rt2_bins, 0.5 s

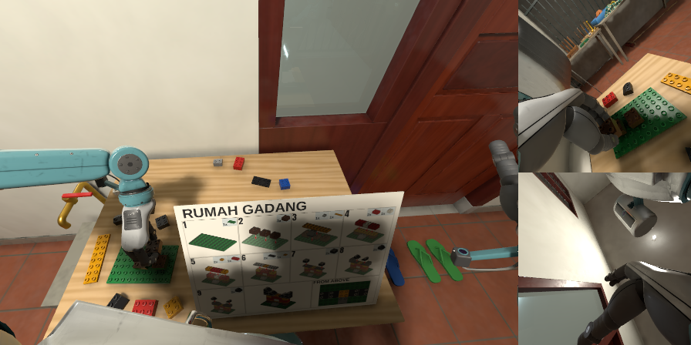R 377 -242 430, 90 22 38, -43 54 72, 96, tips 15 -12 123, 21 106 124, 4 106 125. L 279 304 75, 0 -1 -100, 96 29 0, 26, tips 15 -26 124, 21 -67 125, 4 -67 125. Base. Head 10 52. Camera 154 13 584, 61 10 -78, 17 -99 0

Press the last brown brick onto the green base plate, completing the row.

0 128 128 128 128 128 128 0 128 128 128 128 128 128 128 128 128 102 189 115 128 128 107 226 128 128 128 128 128 128 128 128 128 128 128 128 128 128
